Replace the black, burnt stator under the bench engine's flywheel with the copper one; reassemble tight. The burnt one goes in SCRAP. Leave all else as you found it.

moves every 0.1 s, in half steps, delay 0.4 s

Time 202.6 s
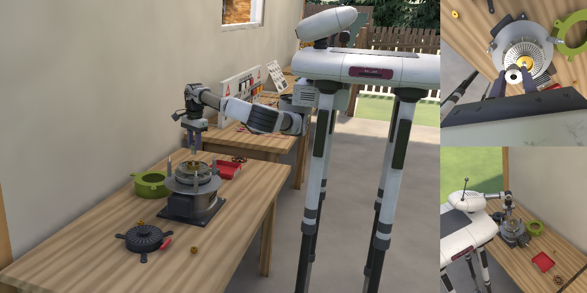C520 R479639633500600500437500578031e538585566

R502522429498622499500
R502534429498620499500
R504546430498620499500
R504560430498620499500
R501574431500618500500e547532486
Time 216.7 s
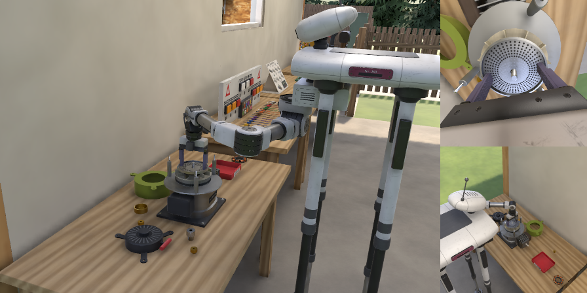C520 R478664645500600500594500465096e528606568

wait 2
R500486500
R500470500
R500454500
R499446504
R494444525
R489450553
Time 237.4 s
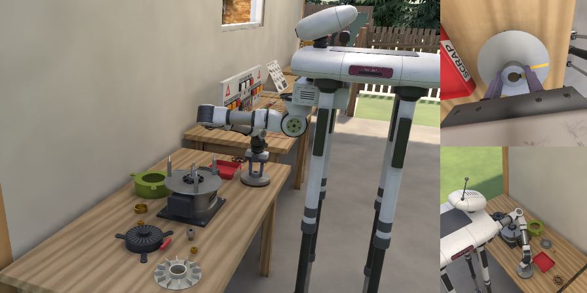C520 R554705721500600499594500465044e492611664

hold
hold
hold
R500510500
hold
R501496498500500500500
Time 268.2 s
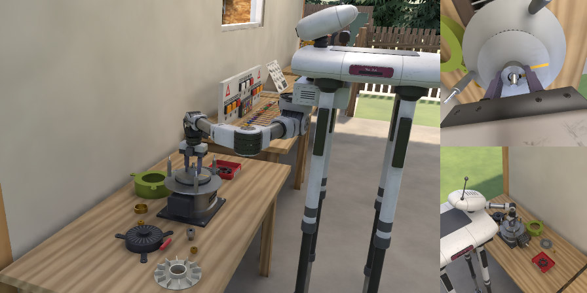C520 R478670645500600500594500465044e528606569

R503492499
R503476499
R500448500
R502416501
R501400484
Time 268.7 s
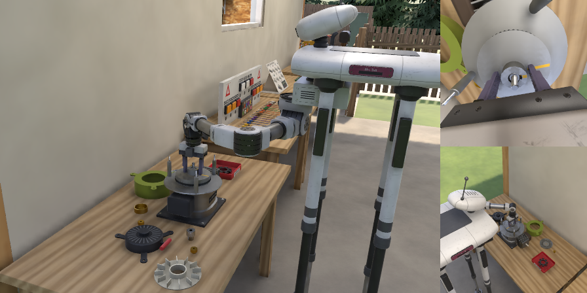C520 R478671645500600500594500465060e528606569

R500402456
R498426422500500500512
R497462394
R494496376
R493520372
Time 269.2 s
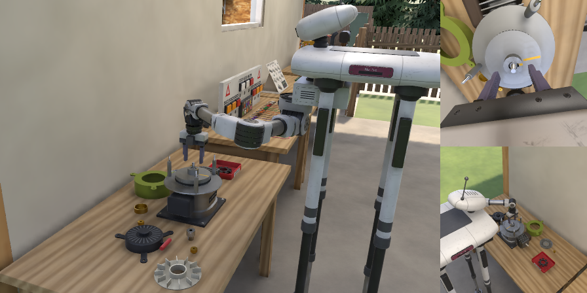C520 R478655644500600500594500465060e529598568

R495534372
R496540375
R495544379
R495550381
R494556382
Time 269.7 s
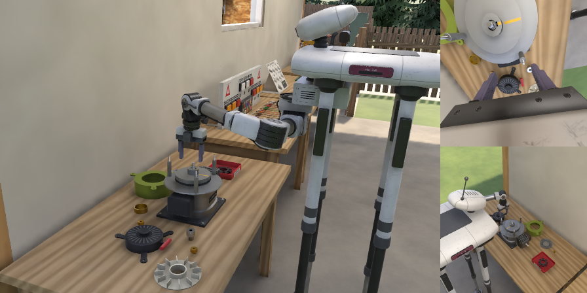C520 R477647617500600501594500465072e547597559

R494558382
R495562385
R495564387
R496568389
R495572391
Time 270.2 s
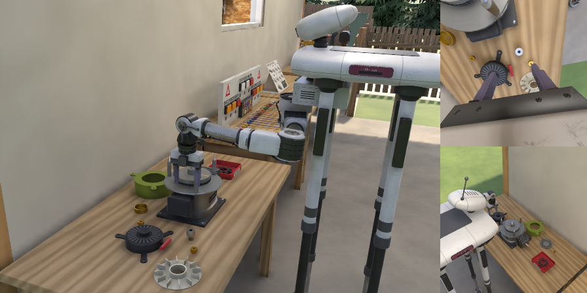C520 R475659584500600501593500464072e561605554

R494576395e492542504
R493580399
R494584410
R494584422
R495574444
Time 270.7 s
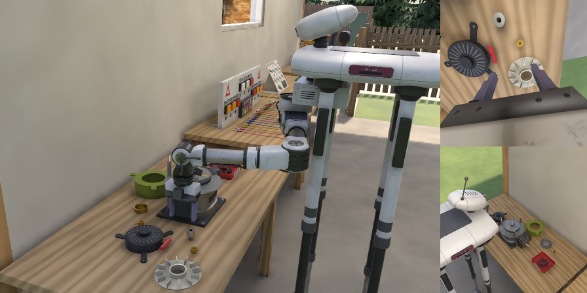C520 R474677555501600501593500464072e565613553

R495554469
R495532488
R497516497
R498508499499500502500
hold
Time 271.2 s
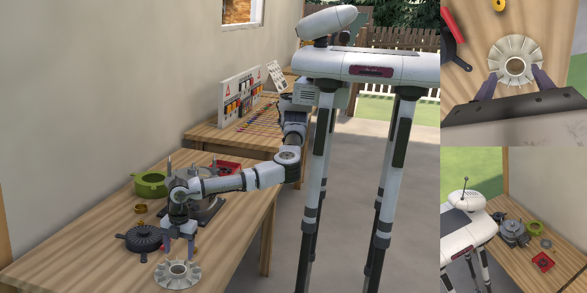C520 R473699532501600501593499464072e560624556

hold
hold
hold
hold
hold
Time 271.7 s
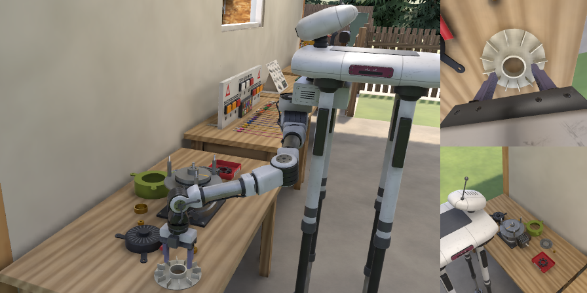C520 R473704531500600500593500464072e559626556

hold
R500512500
R500522500
R500532500
R500534500
R500528500
R500520500
R500510500
hold
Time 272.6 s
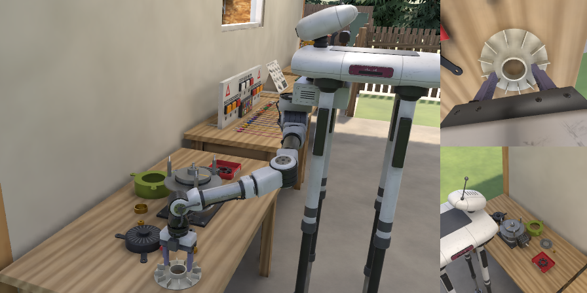C520 R473707531500600500593500464072e558628557

hold
R500500500500500500473
hold
hold
hold
hold
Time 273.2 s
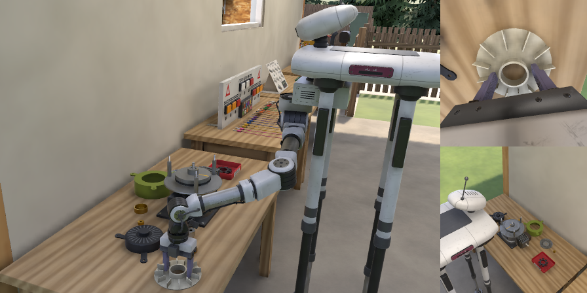C520 R473712531500600500593500464072e557630558

hold
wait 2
R500480500
R499456502
R501418504
R501390515
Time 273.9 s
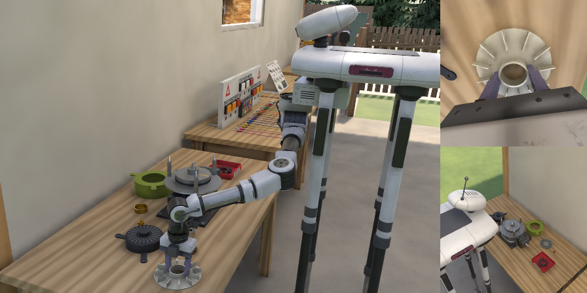C520 R473712531500600500593500464056e557630558

R503378537e528446486
R502382564e523450488
R505392583
R504400598
R505410607
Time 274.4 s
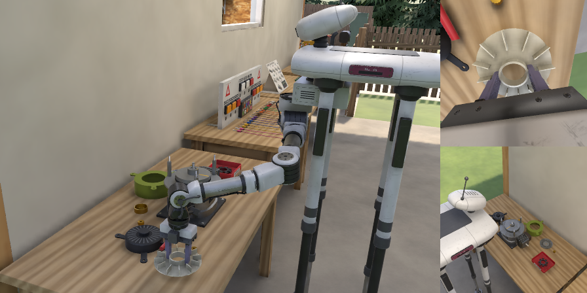C520 R473697532500600500593500464056e560622555

R505416613501502498500
R506424618
R505430621
R504436625
R503440627e468472509
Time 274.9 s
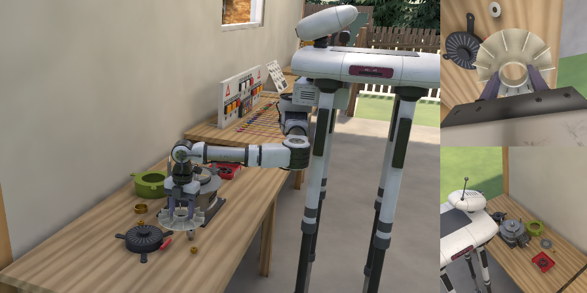C520 R474668554499600500593500465056e566609553

R504446630e458474512
R505452634e448470517
R504458636e441472521
R504466638
R504478638
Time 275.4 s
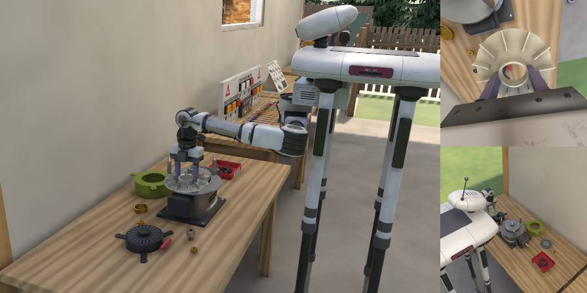C520 R475650585500600499593500464056e561599554

R504492638502498501500
R504522632
R503552614
R503582577
R501596536
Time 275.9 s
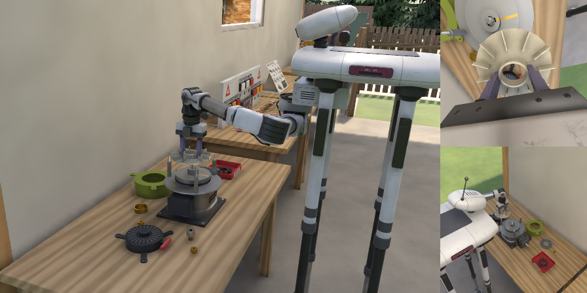C520 R477640621500600499593500464056e545592561

R499578510
R499548502
R500520500
hold
hold
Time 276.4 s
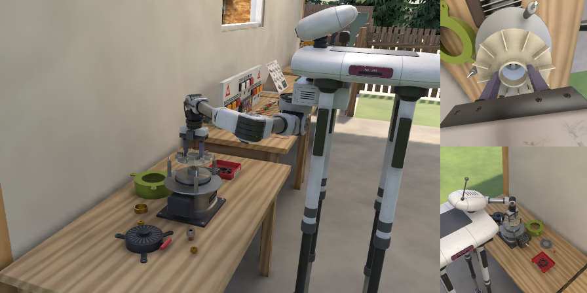C520 R478655645500600500594500465056e529596569

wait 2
R501506498
R501514498
R501516498
R500514500
hold
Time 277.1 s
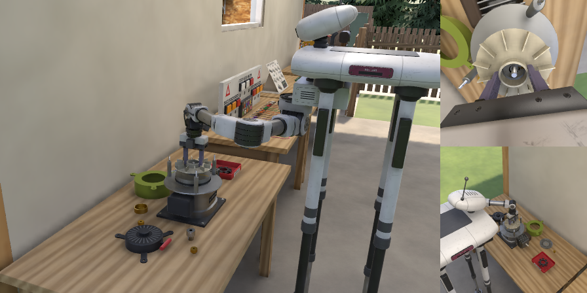C520 R478661645500600500594500465056e528599569

hold
R500500500
hold
R500502500
R500512500
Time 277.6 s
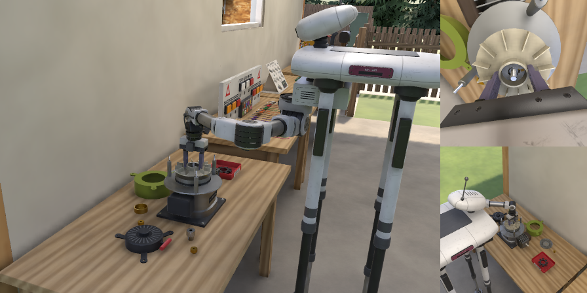C520 R478664645500600500594500465056e528600569

R500522500
R500524500
R500518500
R500510500
hold
hold
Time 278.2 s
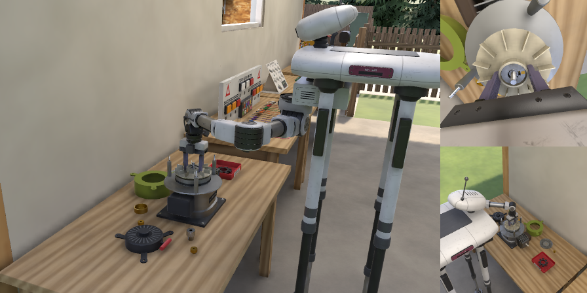C520 R478668645500600500594500465056e528602569

R500504500500500500514
hold
hold
hold
hold
hold
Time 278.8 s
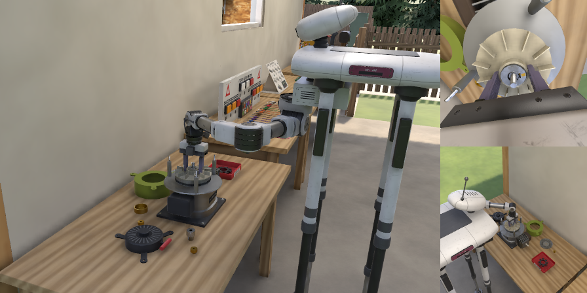C520 R478669645500600500593500465056e528603569

R500490500
R500474500
R500450500
R500424500
R495420522
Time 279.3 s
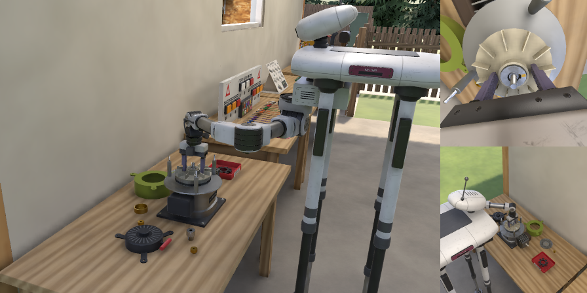C520 R478670645500600500594500465070e528603569

R488438557
R479468592501500498524
R472494613
R471512623
R470524625e417512599
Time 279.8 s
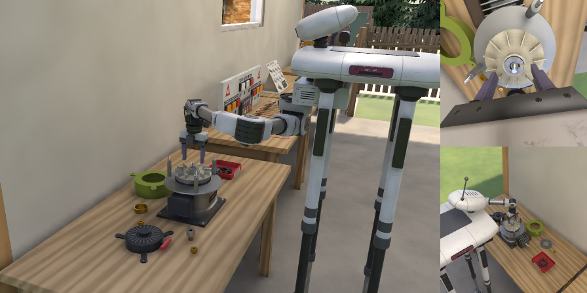C520 R478655647499600500594501465070e528595570

R470530625e424522604
R471536623
R469538620
R469542620
R470546619
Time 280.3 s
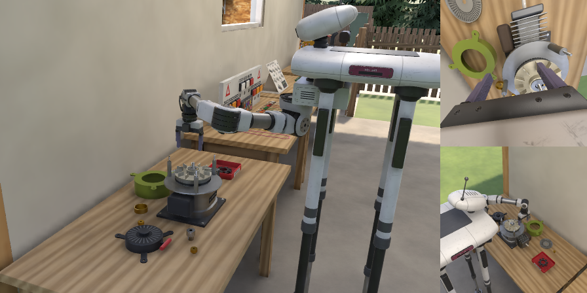C520 R471654675501600500594499465094e507593591

R471552617
R472558613
R471566608502498501500
R477574585
R486584550
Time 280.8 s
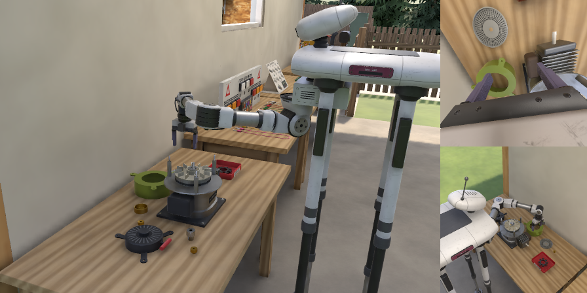C520 R464664707501600499594499465094e492599621

R493594521
R494606504
R496600501
R498582499
R500552500
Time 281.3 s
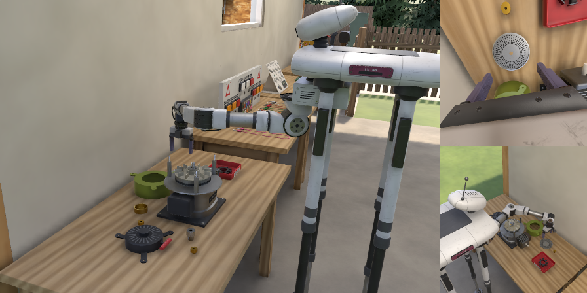C520 R459682731501600499594499466094e490610647

R500528500
R500510500
R501504498
hold
hold
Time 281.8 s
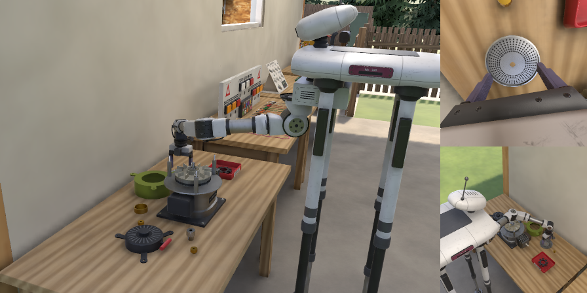C520 R458705732500600499594499465094e491621650

hold
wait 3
R497518503
R496532505
R497536503
R497526501502500501515
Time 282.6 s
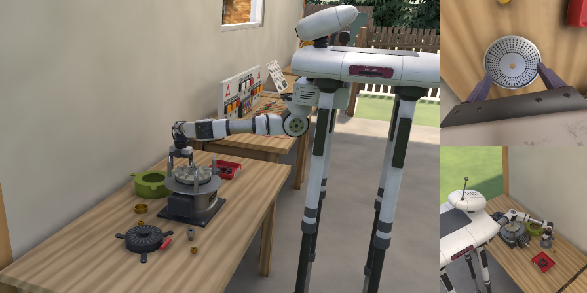C520 R458706732500600500594500465094e491622650

R500516500
hold
hold
hold
hold
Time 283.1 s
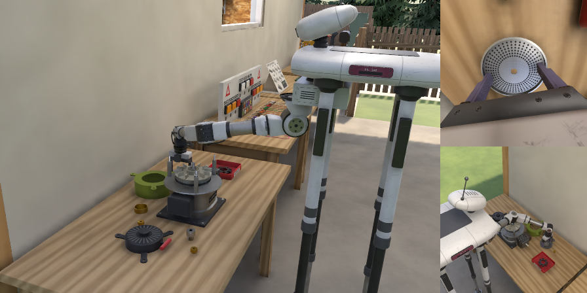C520 R458713733500600500594500465094e492626652

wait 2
R500482500
R500456500
R500420500
R503394499
R501378496
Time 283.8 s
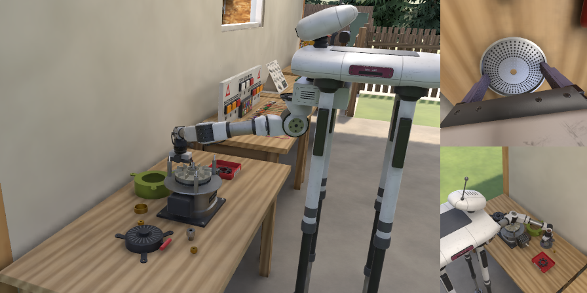C520 R458713733500600500594500465106e492626652

R504374489e493438475
R510380463e497442451
R518388432498502499500e502442423
R522402406
R527420391
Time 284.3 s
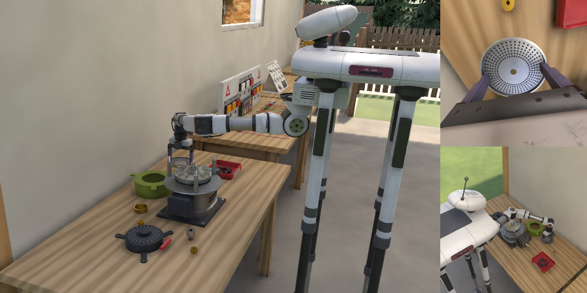C520 R458692732500600500594500466106e490614648

R527434383
R531442378
R533450372
R532458369498500499500
R532466368
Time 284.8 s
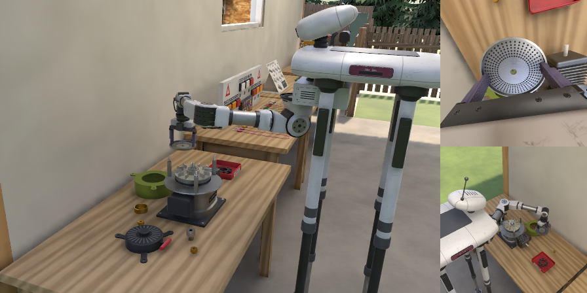C520 R462664714500600500594500465106e491600627

R532472368
R534482364
R531494365
R529514379
R524530399
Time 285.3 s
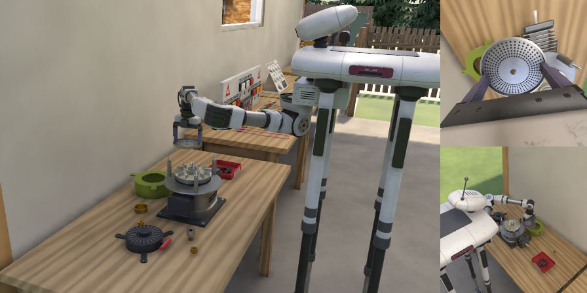C520 R470651681499600500594501465106e504592596

R514538437
R504536474
R502522494
hold
hold
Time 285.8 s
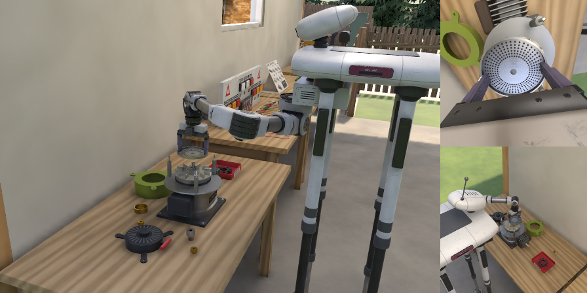C520 R477651649500600501594500465106e526594571

hold
hold
R497506501
R497514501
R500516500
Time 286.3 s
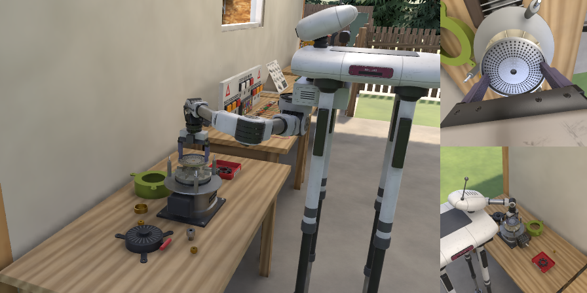C520 R478656645500600500594500465106e529596569

R500514500
R500510500
hold
hold
R500512500
R500524500
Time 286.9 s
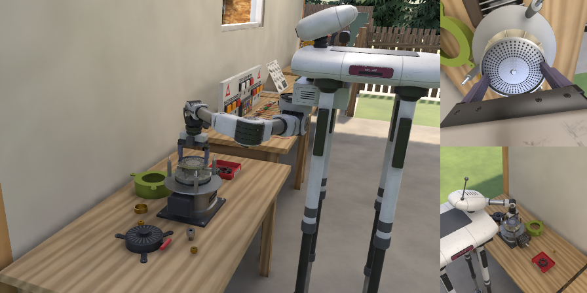C520 R478659645500600500594500465106e528598569

R499526502
R497520501
R499510502
hold
hold
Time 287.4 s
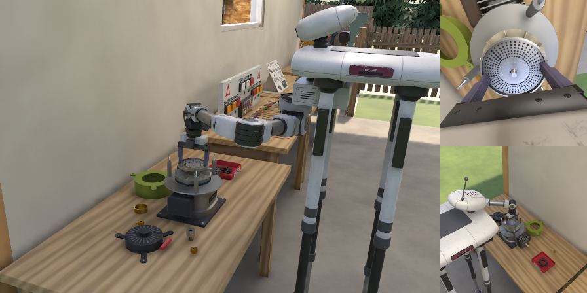C520 R478662645500600500594500465106e528599569

R500504500500500500490
hold
hold
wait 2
R497504501
R497494501e501506498
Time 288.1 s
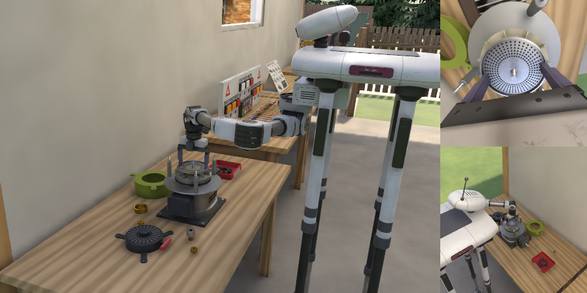C520 R478664645500600500594500465106e528600569

R497476501
R494448500
R484418497
R454418493500500500476
R412448486
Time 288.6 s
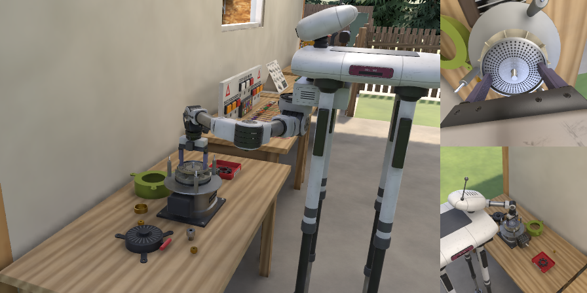C520 R478663646500600500594500465096e528601569

R382486481
R372518480
R374544480
R378560481
R386576482
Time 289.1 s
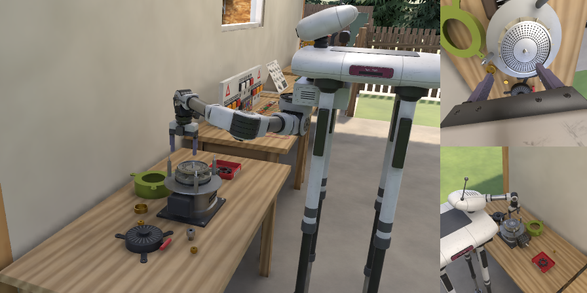C520 R465647643501600500594500465082e525593572

R398590484
R418604486
R446618491
R472626495
R488626498501498504500
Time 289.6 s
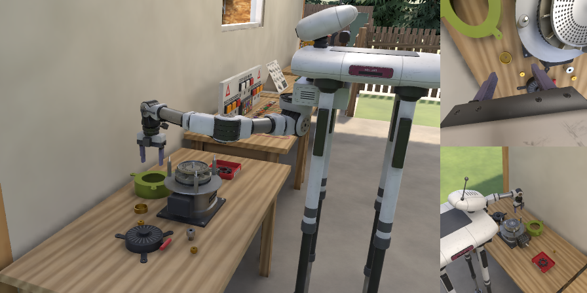C520 R433662639502600500594499465072e510600586

R496610499
R500588500
R500558500
R500532500
R500514500
